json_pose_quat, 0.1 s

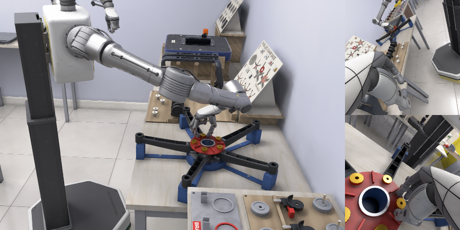R 523 -399 872, 0 0 -100, -88 47 0, 30, tips 15 29 134, 26 73 135, 5 77 135, -11 45 66. L 365 579 1092, 0 0 -100, -17 99 0, 4, tips 17 -36 122, 19 -66 124, 7 -47 80, -11 -43 71. Base. Camera -118 -1516 1620, 36 81 -46, 92 -38 4
{"right": {"position": [0.523, -0.399, 0.872], "rotation": [0.002, 0.515, -0.857, 0.000], "gripper": 0.030, "thumb": [0.015, 0.029, 0.134], "index": [0.026, 0.073, 0.135], "middle": [0.005, 0.077, 0.135], "ring": [-0.011, 0.045, 0.066]}, "left": {"position": [0.365, 0.579, 1.092], "rotation": [0.000, 0.085, -0.996, 0.000], "gripper": 0.004, "thumb": [0.017, -0.036, 0.122], "index": [0.019, -0.066, 0.124], "middle": [0.007, -0.047, 0.080], "ring": [-0.011, -0.043, 0.071]}, "base": [0.000, 0.000, 0.000]}

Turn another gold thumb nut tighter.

{"right": {"position": [0.523, -0.400, 0.872], "gripper": 0.028, "thumb": [0.015, 0.028, 0.134], "index": [0.026, 0.073, 0.136], "middle": [0.007, 0.074, 0.135], "ring": [-0.011, 0.043, 0.071]}, "left": {"index": [0.018, -0.065, 0.124]}}
